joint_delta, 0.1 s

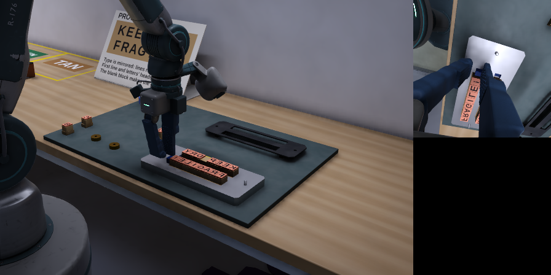R joints 3 14 130 0 37 85, 421 -21 57, -1 0 -100, 100 4 -1, 19. Torso joints 125. Base. Camera -260 -699 523, 70 58 -41, 64 -77 1

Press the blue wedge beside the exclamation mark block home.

R501491485504523496500
